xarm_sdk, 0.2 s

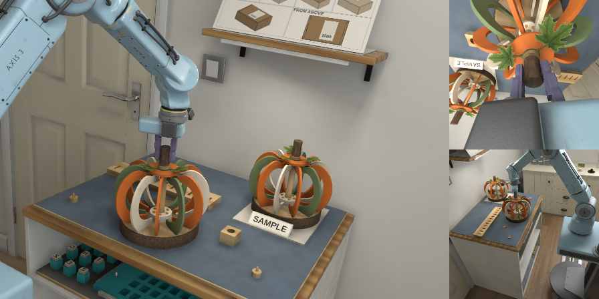R 575 -114 216, 0 0 -100, -37 93 0, 25. Base. Camera -264 -664 610, 85 41 -34, 47 -87 12
arm.set_servo_cartesian([574.7, -114.1, 216.4, -179.9, -0.2, -158.1])
arm.set_gripper_position(291)
base.move(0.0, 0.0, 0.0)

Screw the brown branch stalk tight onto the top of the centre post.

arm.set_servo_cartesian([575.1, -113.1, 214.4, -179.9, -0.3, -158.1])
arm.set_gripper_position(411)
base.move(0.0, -0.1, 0.0)
